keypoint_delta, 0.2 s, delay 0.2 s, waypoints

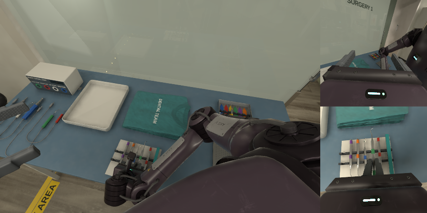R -96 684 216, 15 79 59, 97 0 -25, 9. L -239 239 140, 80 7 60, 60 -7 -79, 110. Base. Camera 1609, 0 78 62, 100 0 0

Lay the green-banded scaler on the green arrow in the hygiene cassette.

R540487520505499500496499502 L500500500500500500500500500 B500500500
